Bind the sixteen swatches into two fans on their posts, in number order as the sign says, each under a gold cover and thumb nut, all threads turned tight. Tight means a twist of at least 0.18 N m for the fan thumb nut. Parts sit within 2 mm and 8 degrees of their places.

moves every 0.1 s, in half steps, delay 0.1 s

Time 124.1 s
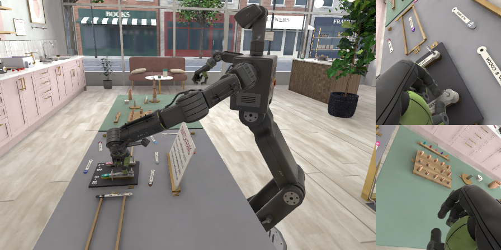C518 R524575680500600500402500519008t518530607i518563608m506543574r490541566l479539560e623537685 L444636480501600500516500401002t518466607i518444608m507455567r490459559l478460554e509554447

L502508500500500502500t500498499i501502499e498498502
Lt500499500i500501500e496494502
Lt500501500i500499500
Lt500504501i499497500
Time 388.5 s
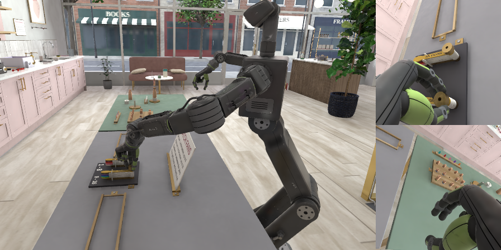C518 R525576654500600500401500517033t515523624i524570626m506571625r490540566l478539560e624538659 L449627480500600499553499415017t515468624i524436625m506437624r490457556l478458550e517553418

L504498502500580500500t503473489i498513496m500512495l501500501e469538537
L504500502500592500500t503471487i497515495m500513494
L504500500500602500500t503472488i497514495
L504500500500610500500t504471487
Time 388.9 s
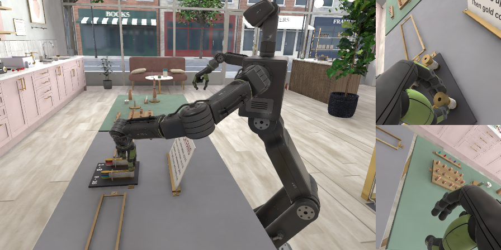C518 R525576653500600500401500517033t515523624i524570626m506571625r490540566l478539560e624538659 L449627480500600500494500400016t515468623i524437625m506437624r490457556l478458551e508560429

L504500500498612498500t504474489i498512496m499512495
L504498500498582498500t502488496i499506498m500505498
L506496500498538500500t500501500i500499500m500499500
Lt499502500i500497500m501497500
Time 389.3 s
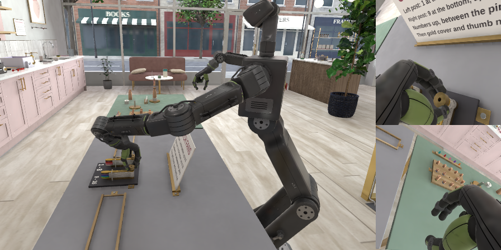C518 R525576654500600500401500517033t515523624i524570626m506571625r490540566l478539560e624538659 L449627480500600501434501425017t515469624i523437625m506437624r490457556l478458551e499562443

Lt499503500i500495500m500495500
Lt500504500i500495501m500494501r500501502l500501501
Lt501505500m500496501r500502506l500500503
L500498500498498500500i500498500r500501503l500501504
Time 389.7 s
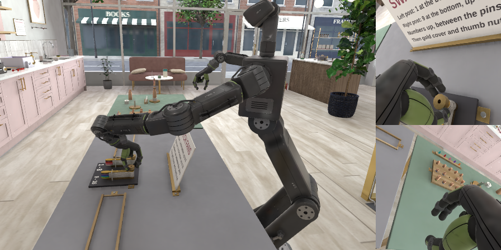C518 R526576654500600500401500517033t515523624i524570626m506571625r490540566l478539560e624538659 L450626480500600500433500426028t514474624i523431625m506431625r490457557l478459552e499562443

L498498500500466500500t500502500r500503504l501503504
L498496500500422500500r500502504l501502505e543490432
L500494496500396500500
L504494496500388502500m500499500r500500502l500500502
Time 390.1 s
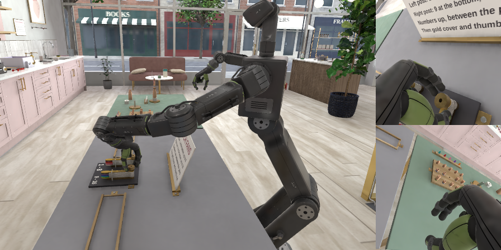C518 R525576654500600500401500517033t515523624i524570626m506571625r490540566l478539560e624538659 L449626481500600499464499407032t515477624i523430625m506430625r490460564l479461558e506561432

L504494498502396502500r500500502l500500501
L502496500502406502500
L500498500500416502500r500499501
L502498502502426502500
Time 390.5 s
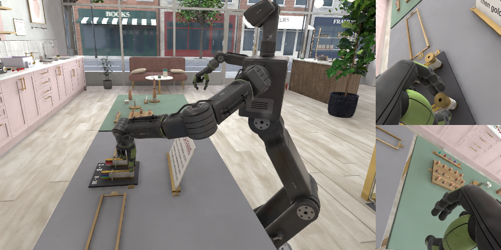C518 R525576653500600500401500517033t515523624i524570626m506571625r490540566l478539560e624538659 L449626480500600499536499407032t515477624i523430625m506429625r490460566l479461559e517555419

L502496502502436500500
L504496500502440500500
L502496500500440500500
L502498500500438500500e506510498
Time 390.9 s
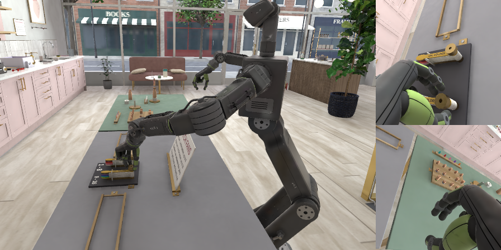C518 R525576654500600500401500517033t515523624i524570626m506571625r490540566l478539560e624538659 L450626480500600500575499434032t515477624i523430625m506429625r490460566l479461559e520552416

L500498500500434502500e508530502
L500498500500432502500e506544508
L500498500500416502500e497558522
L500498498500398500500
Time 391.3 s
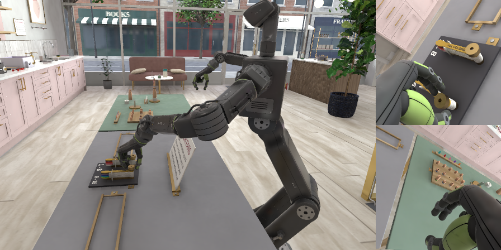C518 R525576654500600500401500517033t515523624i524570626m506571625r490540566l478539560e624538659 L449626481500600500597499477032t515477624i523430625m506429625r490460566l479461559e521561418

L500498498500390502500
L500498500500386502500t500498500i500502500m500503500
L500500500500386500500t500491500i500504500m500505500
L502500500500390500500
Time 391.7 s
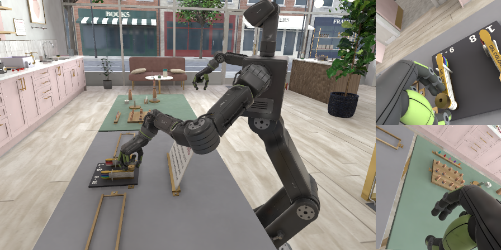C518 R525576654500600500401500517033t515523624i524570626m506571625r490540566l478539560e624538659 L449626481500600501584500554030t515476624i523431625m506431625r490460566l479461559e514576433

L504502502498426498500t500497500i500504500m500505500
L502500500498472498500t501503500i500504500m500505500
L500498498500530500500t501498500i500501500m500502500
L502500498500580500500t502480494i499508497m500508496r500500498l500500499e525458429
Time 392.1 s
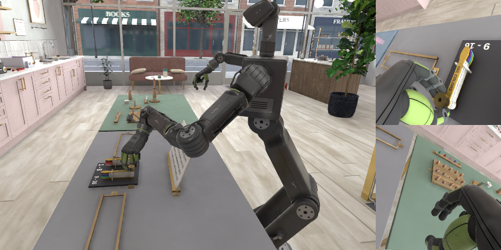C518 R525576654500600500401500517033t515523624i524570626m506571625r490540566l478539560e624538659 L449626481500600500556500583022t515472624i524435625m506436626r490460566l479461559e512580439

L502500498500606500500t504467487i498514495m499515493r500500497l501500497
L502498498500612500500t503466485i498515495m499516492r500500497
L500498498500614500500t502465483i498515494m500517491r500500497l501499497
L500498498500612500500i498516494r500500497
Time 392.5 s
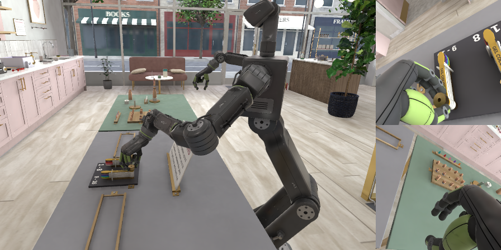C518 R526576654500600500401500517033t515523624i524570626m506571625r490540566l478539560e624538659 L450627481500600500598500522015t518467624i523437624m505437625r490460563l479461556e519567422

L500498498500598500500t501468485i498514495m500516492r500500497l500500498e515434461
L500498498500582500500t500471487i498512495m499515493r500500497l500500498
L500498498502570500500t499474489i498511496m499513494l500500498
L500498498502566500500t499477491i498509497m499512495r500499497l500499498
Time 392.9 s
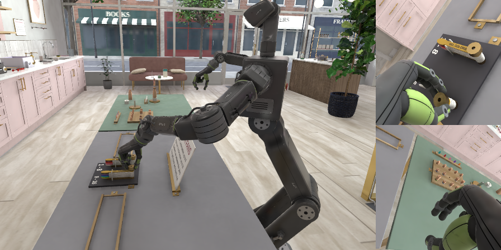C518 R525576654500600500401500517033t515523624i524570626m506571625r490540566l478539560e624538659 L450627480500600499590499455015t517468624i524438624m507436625r490460559l479460554e522556416

L500498498500566500500t499478491l500499498
L500498498500564500500t498479492i499508498m499511496
L500498498500566500500r499499499l500499499
L498498498500572500500i499509497m500511495
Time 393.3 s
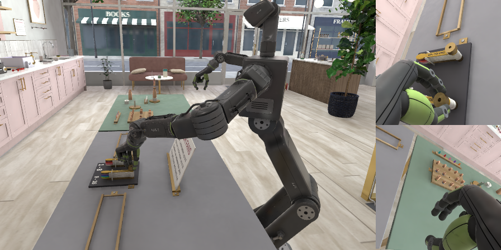C518 R525576654500600500401500517033t515523624i524570626m506571625r490540566l478539560e624538659 L450627480500600500560500420016t517468624i524437625m506436625r490459557l479459551e520557417

L500498500500580500500
L500498500500586500500r500498499
L500500500500600500500t498478491
L500500500500610498500t498477491i498509497m499512495
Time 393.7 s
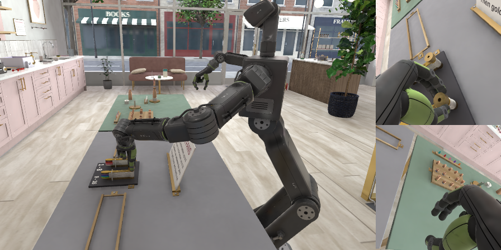C518 R525576654500600500401500517033t515523624i524570626m506571625r490540566l478539560e624538659 L449627480500600500504500400016t517468624i524438624m507436625r490457556l478458551e511564427

L500500502498612498500t498476490i498510497m499513495e424508601
L502498502498596498500t499485495i499506498m499508497
L502498502498556500500t500498500i500501500m500501500
Lt500502500i500498500m501498500
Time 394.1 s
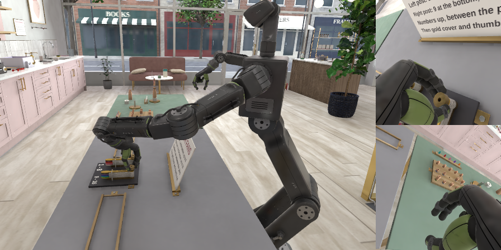C518 R525576654500600500401500517033t515523624i524570626m506571625r490540566l478539560e624538659 L449627480500600500437500422017t517468624i524437624m506436625r490457556l478458551e500564443

Lt499503500i500496500m501496500
Lt498506500i500495500m500494500r500501501l500501501
Lt497506500i500495500r500501502
Lt498505500r500502506l501502505
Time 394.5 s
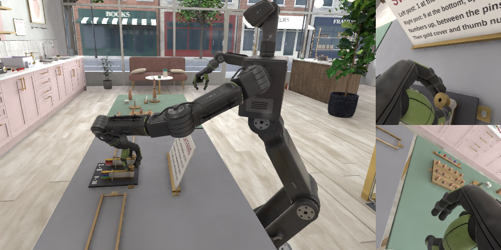C518 R525576654500600500401500517033t515523624i524570626m506571625r490540566l478539560e624538659 L449627480499600500435500424027t517474624i524432625m507431625r490457556l478459551e499565444

Lt499502500i500499500r500501504l501501504
L502496498500484500500i500499501r500501506l501502504
L502494498500442500500r500501505l501501503e532498447
L504494496500406500500r500501503
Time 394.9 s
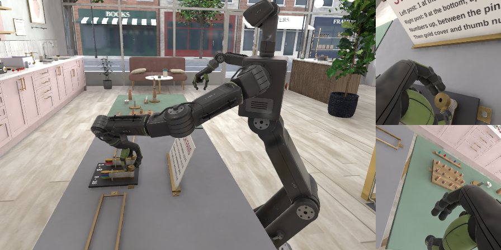C518 R525576654500600500401500517033t515523624i524570626m506571625r490540566l478539560e624538659 L449626481500600500442499418032t515477624i524430625m507429625r490459563l479461557e502564439

L504496496502390500500r500500502
L504496498502392500500r500500501l500500501e567472416
L502496500502402502500
L502498500500410502500
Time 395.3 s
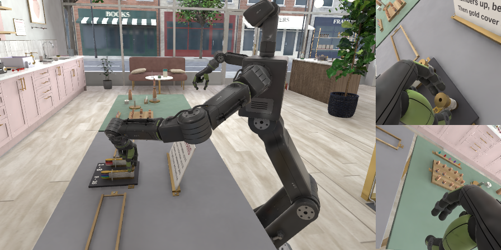C518 R525575653500600500401500517033t515523624i524570626m506571625r490540566l478539560e624538659 L449626480500600499515499401032t515477624i524429626m507429625r490460566l479462558e515559422

L502500500500422500500l500499501
L504498500502432500500
L504498500502436502500
L504496502502438502500
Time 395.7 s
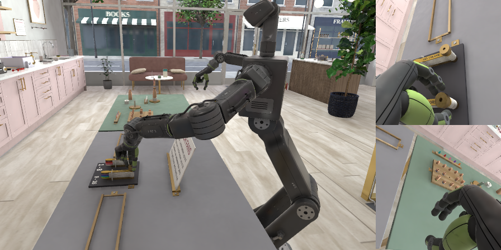C518 R525576654500600500401500517033t515523624i524570626m506571625r490540566l478539560e624538659 L449626480500600499565499424032t515477624i524429626m507429625r490460566l479461559e521554416

L502498502500434500500e510518498
L500498500500430500500e512544506
L500498498500426500500e510556512
L500498498500412502500
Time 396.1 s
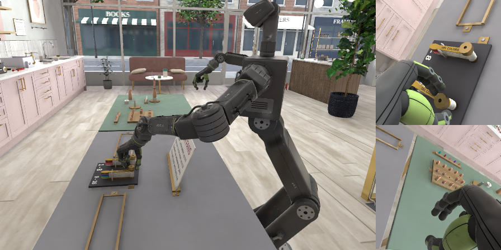C518 R525576654500600500401500517033t515523624i524570626m506571625r490540566l478539560e624538659 L450626481501600500593499464032t515477624i524429626m507429625r490460566l479461560e523561417

L500498498500396502500
L500496500500388502500
L500498500500388500500t500496500i500505500m500504500
L500500500500388500500t500491500m500505500
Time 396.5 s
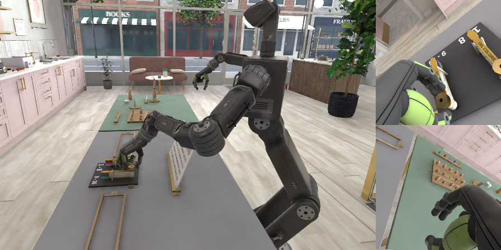C518 R525576654500600500401500517033t515523624i524570626m506571625r490540566l478539560e624538659 L449626480500600501593500538032t515477624i524430626m507429625r490460566l479461560e518577430

L502502500498392500500t500496500i499506500m500505500e458552599
L504502502498430498500t500502500i499506500m500505500
L502500500498472498500i500504500m500505500
Lt501490498i499504498m500504498r500500499l500500499
